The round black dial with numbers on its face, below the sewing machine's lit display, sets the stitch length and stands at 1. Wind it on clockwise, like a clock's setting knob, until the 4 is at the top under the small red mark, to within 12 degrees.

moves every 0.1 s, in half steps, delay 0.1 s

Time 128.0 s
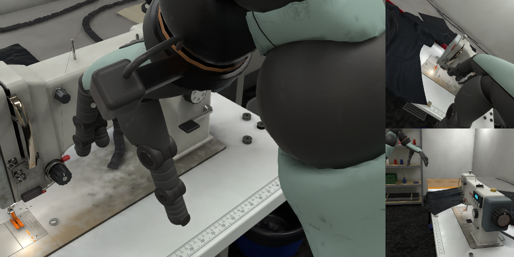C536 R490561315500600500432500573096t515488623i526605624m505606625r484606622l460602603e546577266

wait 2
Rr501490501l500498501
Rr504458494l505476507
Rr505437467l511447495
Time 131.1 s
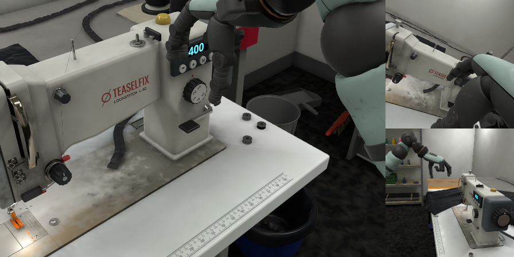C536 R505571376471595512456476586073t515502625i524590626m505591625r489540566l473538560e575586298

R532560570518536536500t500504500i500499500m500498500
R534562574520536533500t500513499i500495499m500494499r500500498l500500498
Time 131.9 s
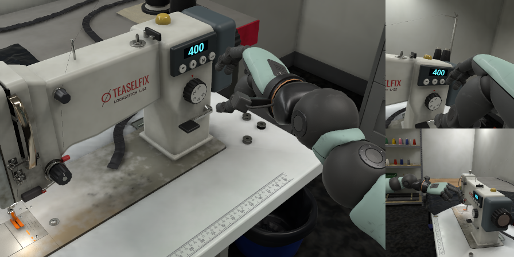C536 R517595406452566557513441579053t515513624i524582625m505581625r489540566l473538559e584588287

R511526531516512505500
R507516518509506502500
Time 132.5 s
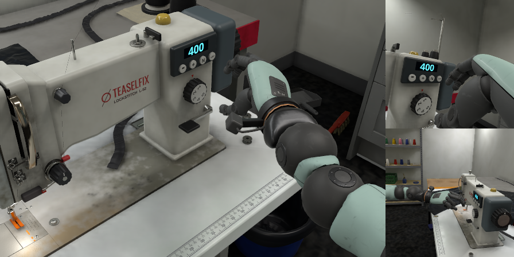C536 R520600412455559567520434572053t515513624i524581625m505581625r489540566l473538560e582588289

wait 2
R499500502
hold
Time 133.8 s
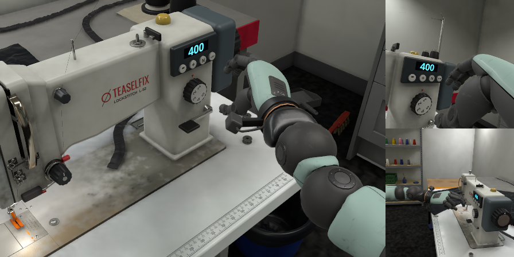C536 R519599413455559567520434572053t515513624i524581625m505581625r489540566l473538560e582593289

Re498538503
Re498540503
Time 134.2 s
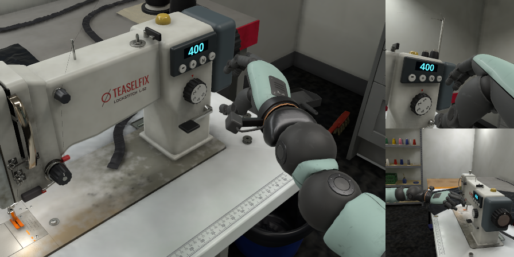C536 R519599413455559567520434572053t515513624i524581625m505581625r489540566l473538560e581601290

Re495538506
Re495534506
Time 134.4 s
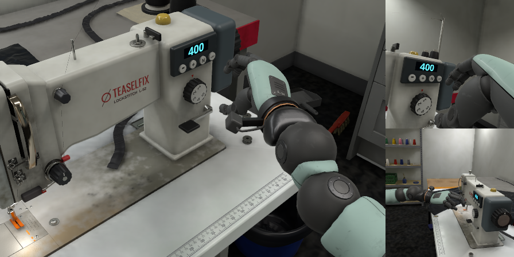C536 R519599413455559567520434572053t515513624i524581625m505581625r489540566l473538560e581606291

R500500500e495530506
Re496524505
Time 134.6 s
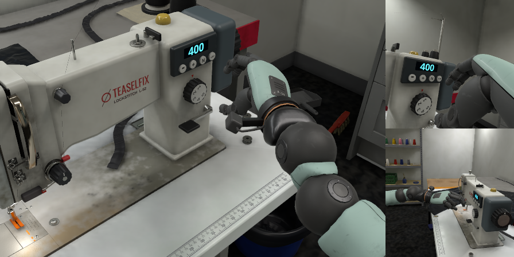C536 R519599413455559567520434572053t515513624i524581625m505581625r489540566l473538560e580609291

Re496518505
R500502500
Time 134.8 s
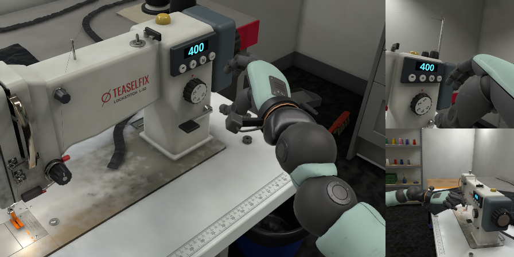C536 R520599413455559567520434572053t515513624i524581625m505581625r489540566l473538560e580611292

Re499508502
hold
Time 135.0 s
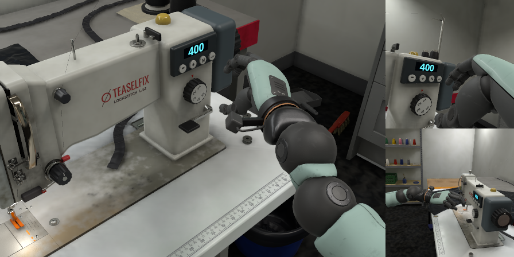C536 R519599413455559567520434572053t515513624i524581625m505581625r489540566l473538560e580612292

hold
hold
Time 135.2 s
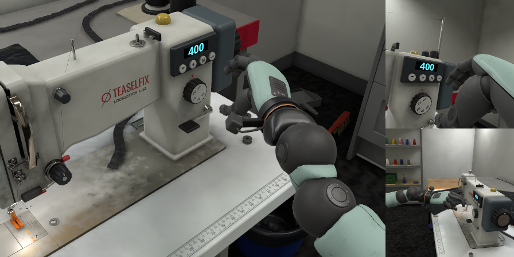C536 R520600413455559567520434572053t515513624i524581625m505581625r489540566l473538560e580612292

hold
R499514504510502510500t500499500i500501500m500501500
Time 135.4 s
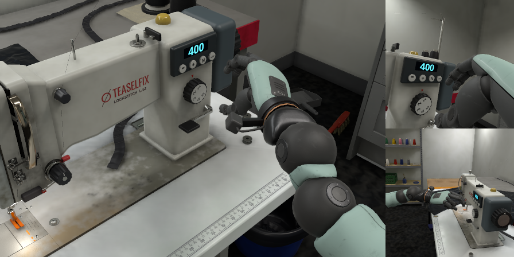C536 R519599413455559567520434572053t515513624i524581625m505581625r489540566l473538560e580612292

R497530510521502519500t500498500i500502500m500502500
R496548512529500527500
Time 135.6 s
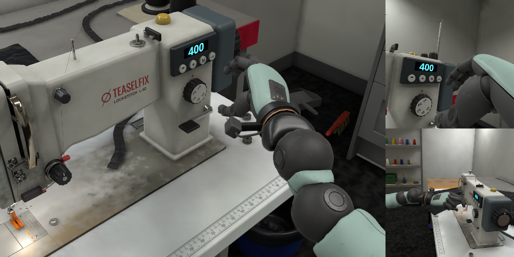C536 R519602414452551572525430567055t515512624i524582625m505582625r489540566l473538560e581612291

R495554514533500533500
R492548517533500533500
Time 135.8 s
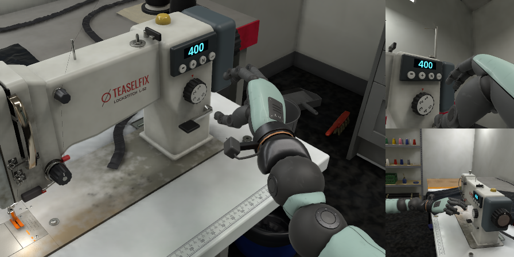C536 R518608415447535577534426558057t515511624i524583625m505583625r489540566l473538560e580612291

R485534519533500530500
R484518518524500521500
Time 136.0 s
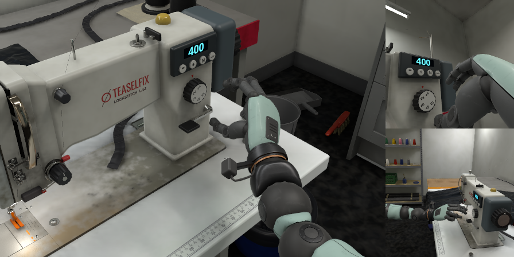C536 R517611418443519580543424548057t515511624i524583625m505583625r489540566l473538560e577611296

R486508515513500510500
R494504508505500504500
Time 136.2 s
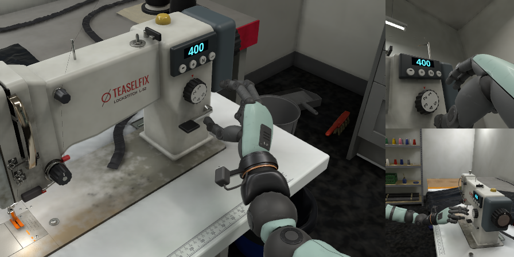C536 R515612419443512581546423544057t515511624i524583625m505583625r489540566l473538560e574610300

hold
hold
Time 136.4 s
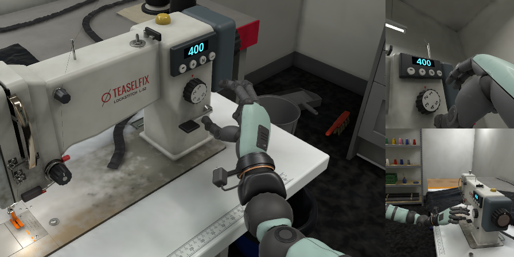C536 R515612420442511581547423544057t515511624i524583625m505583625r489540566l473538560e573610300

hold
hold
R493496502t500501500i500499500m500499500
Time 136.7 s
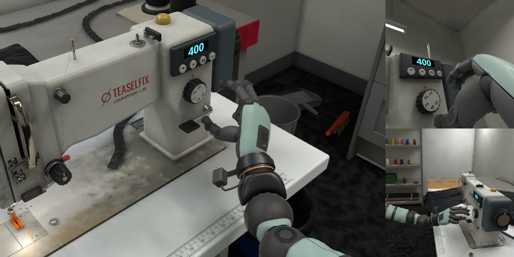C536 R515612420443511581547423544057t515511624i524583625m505583625r489540566l473538560e573610300

R485494506
R479494511
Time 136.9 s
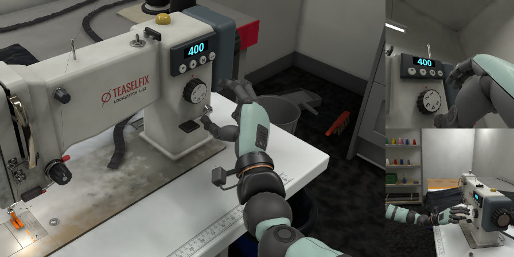C536 R513611420442511581547423544056t515511624i524582625m505582625r489540566l473538560e572609301

R479496514
R481498518
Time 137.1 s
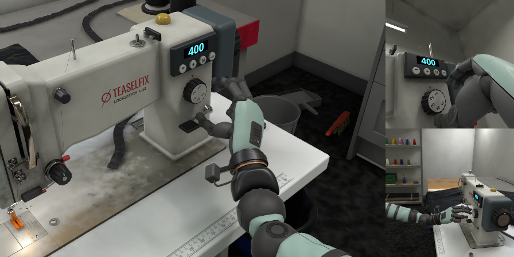C536 R511611422443511581547423544055t515512624i524582625m505582625r489540566l473538560e570609303

R481500518
R482500517
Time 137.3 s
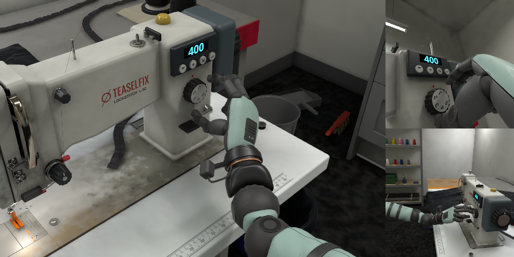C536 R509611424443511581547423544055t515512624i524582625m505582625r489540566l473538560e568607306

R486500515t500502500i500498500m500499500
R490500510t500505500i499495500m500495500
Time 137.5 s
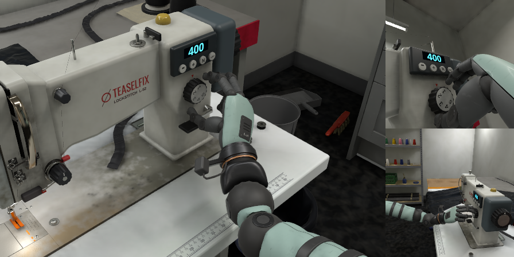C536 R507611426443511581547423544055t515512624i524582625m505582625r489540566l473538560e566606308

R495500506t500508500i499492500m500492500
R498500503t500504500i500495500m500495500
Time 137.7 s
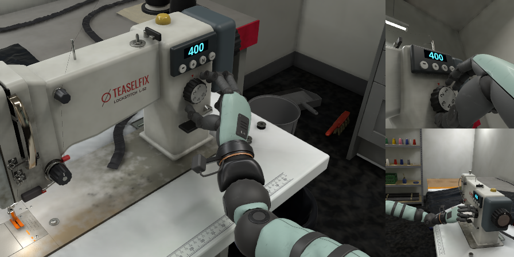C536 R507611426442511581547423544047t515516625i523578625m505578625r489540566l473538560e565606309

R499500502499500502500t500504500i500495500m500495500
Rt500504500i500500501m500496500
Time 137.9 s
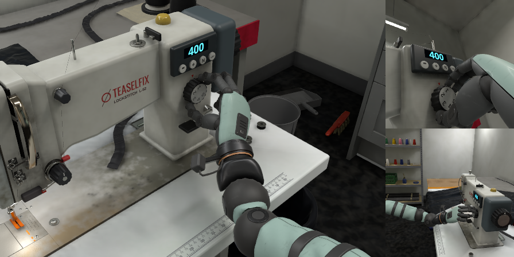C536 R506611427442511581547424544042t515518625i523575625m505575625r489540566l473538560e565606309

Rt500510498i500495499m500496499r500500499l500500499
Rt502521495i499489498m500491497r500500497l500500497
R500500500498500503500t503530491i499484496m500487495
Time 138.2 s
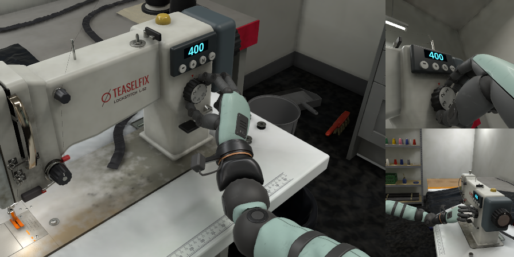C536 R506611426442511581547424544040t515520624i523575625m505574625r489540566l473538559e565606309

R500500500489500512500t503528492r500500497
R500498500479500521500t503529492i499483497m500485496r500500497l500500498
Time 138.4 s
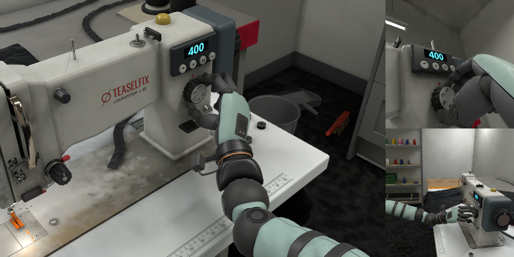C536 R506611427442512581549426546038t515521624i523574625m505573625r489540564l473538557e565606308

R502498501470500533500t504528492m500486496l500500498
R502500501463500539500t504526493i499485497m500487497r500500497l500500498
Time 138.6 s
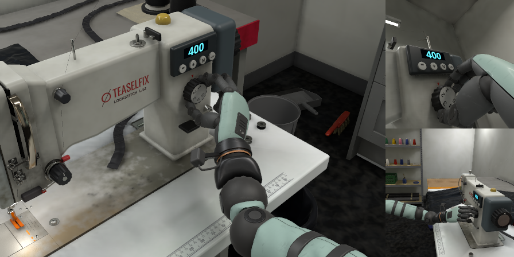C536 R506611427441513579556436552037t514521624i523574625m505572625r489540562l473538556e565606307

R502500501455500546500t504523494i499488497m500490497r500500497l500500498
R502500501451500551500t503518496i499490498m500492498l500501498
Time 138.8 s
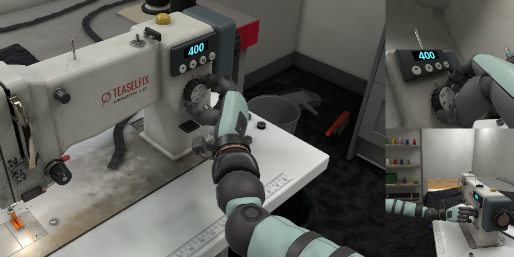C536 R507611427438515577565454561037t515520624i523574626m505572625r489540560l473538555e565607305

R502500501450500552500t502515497i499492498m500494498r500501497l500501498
R502500501449500554500t502513498i499493499m500495499l500501498
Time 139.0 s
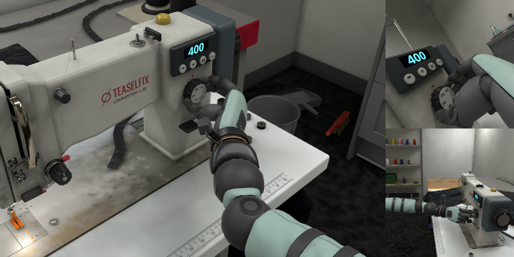C536 R507611427435517574571481567038t515520624i523574625m505572625r489540558l473538553e565607305

R500500503449500554500t502512498l500501498
R500500503450500552500t502513498r500501499
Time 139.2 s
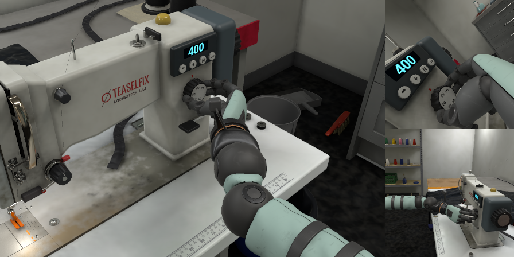C536 R507611427431517571573509568039t515520624i523574625m505573625r488541557l473539552e566607305

R502500501454500548500t502515497i499492498m500494498r500502499l500501499
R502502501459500541500i499491498m500493498
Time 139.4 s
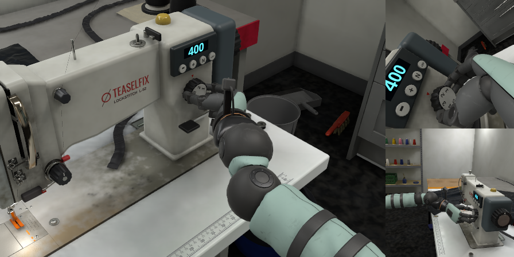C536 R507611427428515568568536564039t515520624i523574625m505573625r488542556l472539551e566607307

R502502501466500535500
R500500500475498526500t502518496i499490498m500493498
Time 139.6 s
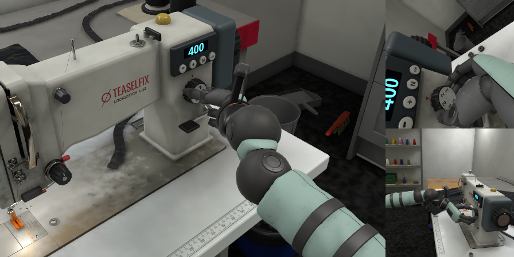C536 R507611427426514566561555557038t515520624i523574625m505572625r488543556l472540551e567607308

R500500500486498515500t502519496m500492498
R500500500495500504500i499489498
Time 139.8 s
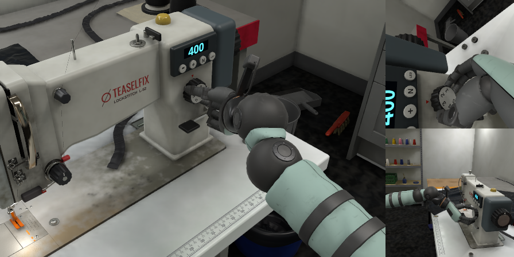C536 R507611427424513564556564553038t515520624i523574625m505572625r488543556l472540551e568607309

hold
Rt503519496
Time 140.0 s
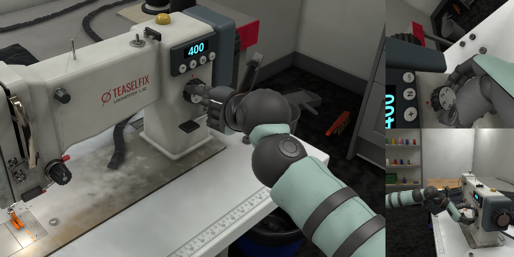C536 R507610427425513564556565552038t515520624i523574625m505572625r488543556l472540551e568606309

Rt502514497i499492499m500494498
Rt501505499i500497499m500498499
Rt500499500i500501500m500501500
hold
R498500499501500498500t500499500i500501500m500501500
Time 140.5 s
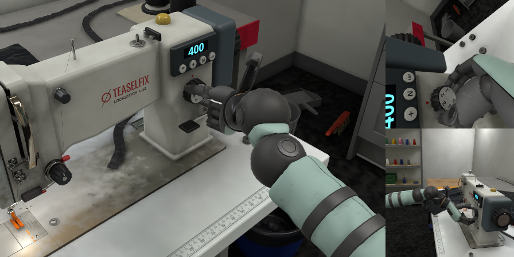C536 R507611427424513564556565552041t515518624i523575625m505574625r488543556l472540551e568606309

Ri500501500m500501500
R499500502502500497500t500497500i500503500m500503500
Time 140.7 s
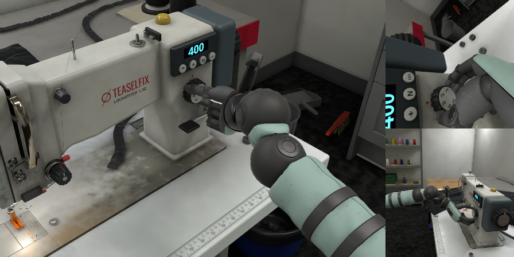C536 R507611426425514564556564552042t515518624i523576625m505574625r488543556l472540551e568606309

R500500500511500488500t500494500i501507500m500508500r500499503l500499502
R500500500521500479500t500494500m500507500r500499505l501498505
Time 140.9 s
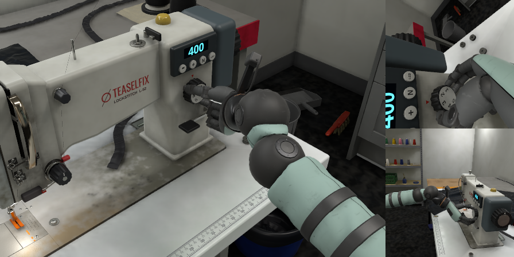C536 R507610427425514564557562554045t515517624i523578625m505576625r488543556l472540551e567606308

R500502497530500467500i500503500r500499505l501498506
R498500499537500461500r500499506l500499505
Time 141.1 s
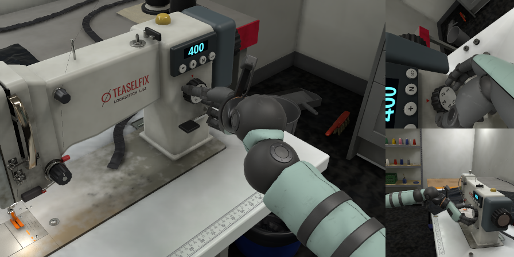C536 R507611427426515566563551559054t515513624i524582625m505582625r488542559l473538554e566607307

R498500499544500455500r500499505l500500504
R498500499548500451500r500499504
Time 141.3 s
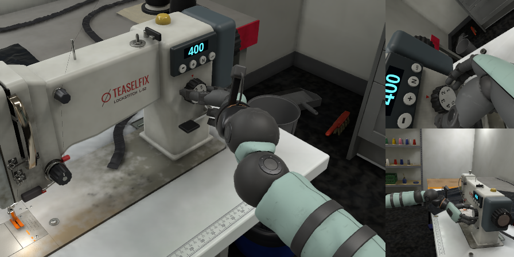C536 R506611427429517568569530565055t515512624i524582625m505582625r489541563l473538557e566607306

R498500499551500446500r500499502
R498500499552500444500r500499501
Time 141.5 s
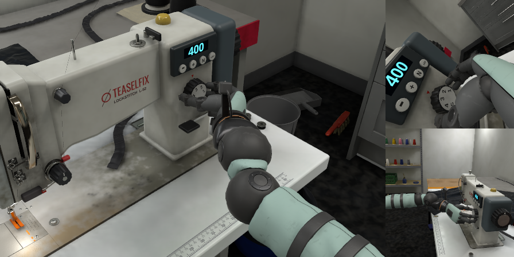C536 R506611427432518571572503569055t515512624i524582625m505582625r489541565l473538559e565607305

R498500499553500447500
R498500499550500450500
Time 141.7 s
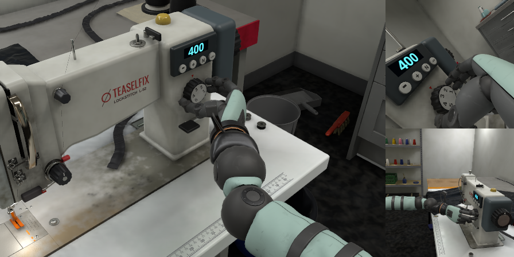C536 R506611426436518574570474567055t515512624i524582625m505582625r489540566l473538559e565607305

R498498499545500454500
R498500499541500459500t500502500i500498500m500498500
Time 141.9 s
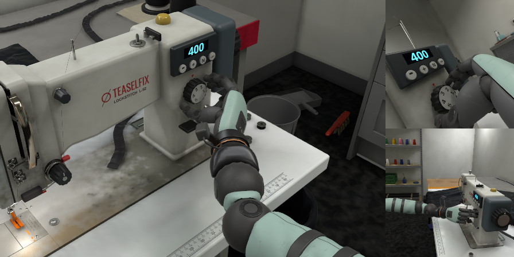C536 R506611426439516578563450559055t515512624i524582625m505582625r489540566l473538559e565607306

R500500500534500465500t500505500i500495500m500495500
R500500500525500474500t500509500i499492500m500491500
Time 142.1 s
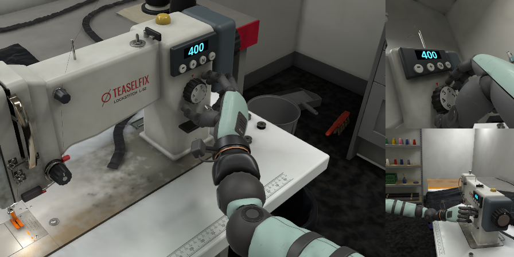C536 R506611426441513580553432550054t515512624i524581625m505581625r489540566l473538559e565606308

R500500500514500488500t500505500i500495500m500495500
R500500500t500504500i500495500m500495500
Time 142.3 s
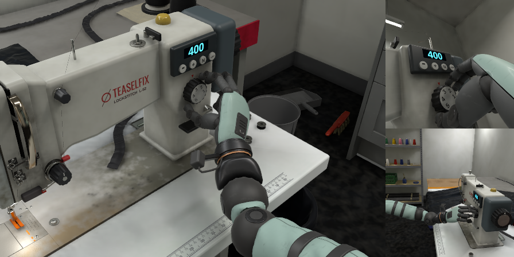C536 R506611426443512581547424545043t515517624i523576625m505576625r489540566l473538559e565606309

Rt500503500i500501500m500496500
Rt501510498i500495499m500495498r500500499l500500499
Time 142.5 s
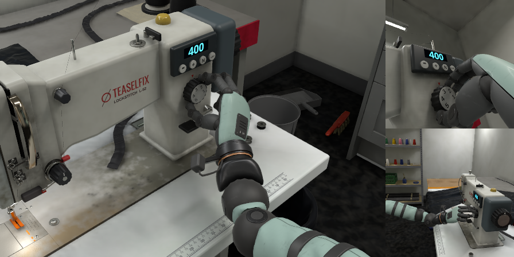C536 R507611427442511581548424544041t515519624i523576626m505574626r489540566l473538559e565606309

Rt502521495i499489498m500490497r500500497l500500497
R500500500496500502500t503530491i499483497m500486495
R500498500489500512500r500500497
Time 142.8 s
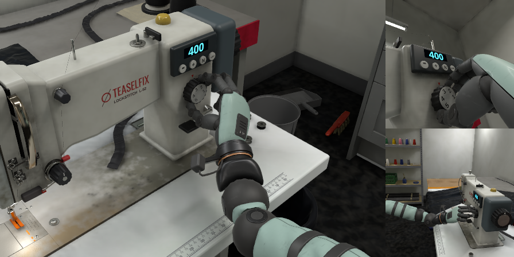C536 R506611427442511581548424544038t515521624i523575625m505573625r489540564l473538557e565606309

R500498500480500523500t503529491i499483496m500485495r500500497l500500498
R500498500470500533500t503527492i499484496l500500498
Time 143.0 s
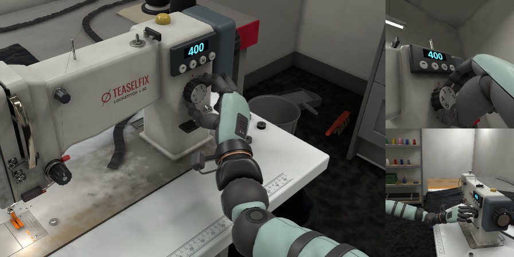C536 R506611427442512580552430548037t514521624i523574625m505573625r489540562l473538556e565606308

R500498500461500541500t504524494i499486497m500487496r500500497l500500498
R502500501455500546500t504521495i499488498m500489497r500501497l500501498
